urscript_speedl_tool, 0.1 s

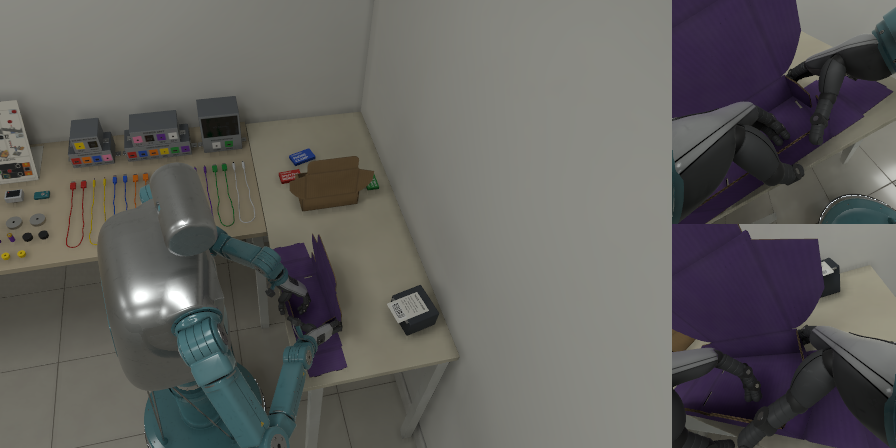R 20 1543 860, -31 51 80, 95 24 22, 96, tips 24 -31 111, 23 126 110, 6 127 111. L -47 1542 886, -13 94 -31, -94 -21 -25, 44, tips 15 -17 124, 21 -76 125, 4 -76 125. Base. Camera 2387, 5 78 63, 100 -6 0

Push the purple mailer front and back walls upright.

speedl(in_tool([0.000, 0.000, 0.000, 0.00, 0.00, 0.00]), a=5) # right
rq_move(0) # right
set_thumb([0.000, 0.000, 0.000]) # right
set_index([0.000, 0.000, 0.000]) # right
set_middle([0.000, 0.000, 0.000]) # right
speedl(in_tool([0.013, 0.049, -0.165, 0.00, 0.00, 0.00]), a=5) # left
rq_move(138) # left
set_thumb([0.000, 0.000, 0.000]) # left
set_index([0.000, 0.000, 0.000]) # left
set_middle([0.000, 0.000, 0.000]) # left
set_base([0.000, 0.000, 0.00])
